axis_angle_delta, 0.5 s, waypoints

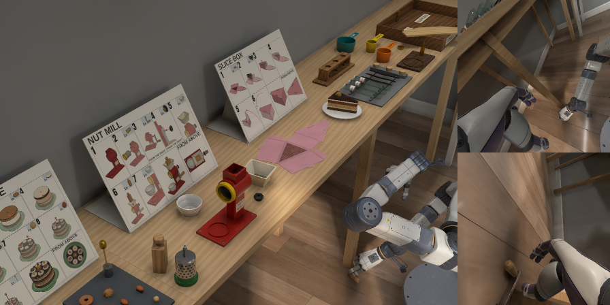R 458 -111 80, 53 -22 -82, 38 93 -1, 50, tips 15 14 125, 24 79 126, 6 79 126, -10 41 66, -22 39 59. L 329 -1 650, 0 0 -100, -70 71 0, 75, tips 15 -2 125, 24 -91 125, 6 -92 126, -10 -40 66, -21 -39 59. Base. Camera -126 1814 1956, 47 -69 -55, -83 -56 1

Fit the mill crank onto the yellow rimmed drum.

right position: 0.4 0.0 -6.1; rotation: 0.22 -0.31 -0.92 1.1; gripper: 5.0; thumb: 0.0 0.0 0.0; index: 0.0 0.0 0.0; ring: 0.0 0.0 0.0; little: 0.0 0.0 0.0
left position: 0.0 0.0 0.0; gripper: 7.5; thumb: 0.0 0.0 0.0; index: 0.0 0.0 0.0; middle: 0.0 0.0 0.0; ring: 0.0 0.0 0.0; little: 0.0 0.0 -0.1
base: 0.0 0.0 0.0
